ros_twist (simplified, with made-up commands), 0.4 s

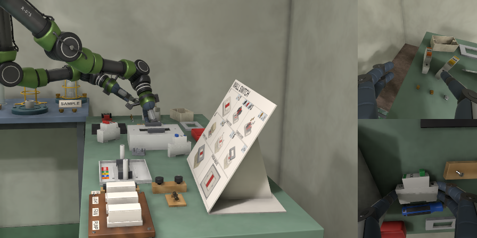R 646 54 19, 24 3 -97, -7 100 1, 74, tips 0 -46 145, 12 45 146, -12 45 147. L 583 354 82, 79 21 -57, 26 -97 0, 95, tips 0 57 145, 12 -56 147, -12 -56 147. Base. Camera 423 -1741 468, 17 96 -22, 98 -17 2

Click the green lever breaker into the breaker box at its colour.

right_twist: {linear: {x: 0.000, y: -0.002, z: 0.057}, angular: {x: 0.00, y: 0.03, z: 0.03}}
right_gripper: {position: 0.059}
right_thumb: {thumb_x: 0.000, thumb_y: 0.058, thumb_z: -0.024}
right_index: {index_x: 0.000, index_y: -0.045, index_z: -0.014}
right_middle: {middle_x: 0.000, middle_y: -0.047, middle_z: -0.015}
left_twist: {linear: {x: 0.000, y: 0.000, z: 0.000}, angular: {x: 0.00, y: 0.00, z: 0.00}}
left_gripper: {position: 0.096}
left_thumb: {thumb_x: 0.000, thumb_y: 0.000, thumb_z: 0.000}
left_index: {index_x: 0.000, index_y: 0.000, index_z: 0.000}
left_middle: {middle_x: 0.000, middle_y: 0.000, middle_z: 0.000}
cmd_vel: {linear: {x: 0.000, y: 0.000}, angular: {z: 0.000}}
